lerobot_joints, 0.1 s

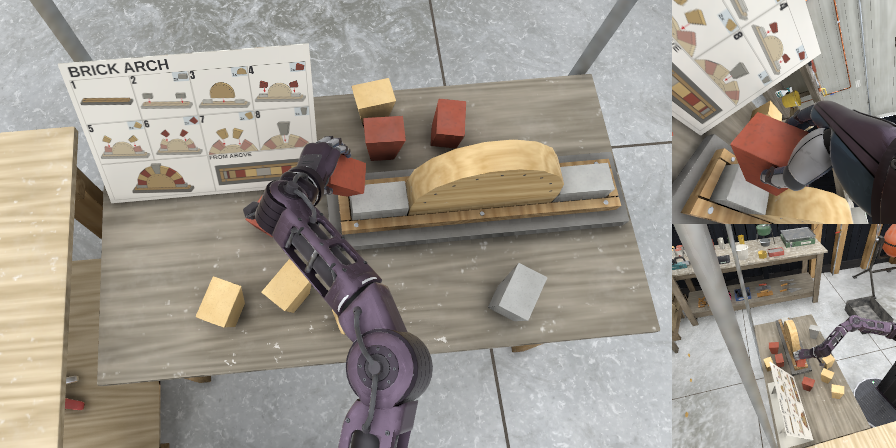R joints 108 38 -122 63 60 -64 54, 667 -375 952, -1 -42 -91, 91 -38 16, 49, tips 14 10 104, 18 71 105, 4 71 105, -10 71 102, -23 66 92. Torso joints 567. Base. Camera 284 -253 1873, 30 -11 -95, -33 -94 0
{"j1.pos": 108.1, "j2.pos": 37.9, "j3.pos": -121.9, "j4.pos": 63.1, "j5.pos": 60.3, "j6.pos": -63.9, "j7.pos": 53.5, "grip.pos": 60, "thumb_x.pos": 13.7, "thumb_y.pos": 10.0, "thumb_z.pos": 104.5, "index_x.pos": 18.0, "index_y.pos": 71.0, "index_z.pos": 105.3, "middle_x.pos": 4.0, "middle_y.pos": 71.4, "middle_z.pos": 105.1, "ring_x.pos": -10.5, "ring_y.pos": 71.4, "ring_z.pos": 102.2, "little_x.pos": -23.2, "little_y.pos": 66.1, "little_z.pos": 92.0, "t1.pos": 566.9, "forward.pos": 0.0, "left.pos": 0.0, "turn_left.pos": 0.0}

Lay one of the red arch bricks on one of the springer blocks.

{"j1.pos": 107.9, "j2.pos": 38.4, "j3.pos": -125.0, "j4.pos": 63.4, "j5.pos": 58.0, "j6.pos": -64.2, "j7.pos": 47.4, "grip.pos": 42, "thumb_x.pos": 15.1, "thumb_y.pos": 53.0, "thumb_z.pos": 87.8, "index_x.pos": 17.3, "index_y.pos": 45.0, "index_z.pos": 100.3, "middle_x.pos": 3.4, "middle_y.pos": 57.4, "middle_z.pos": 102.2, "ring_x.pos": -10.1, "ring_y.pos": 65.3, "ring_z.pos": 101.6, "little_x.pos": -23.2, "little_y.pos": 65.9, "little_z.pos": 92.1, "t1.pos": 567.2, "forward.pos": 0.0, "left.pos": 0.1, "turn_left.pos": 0.0}
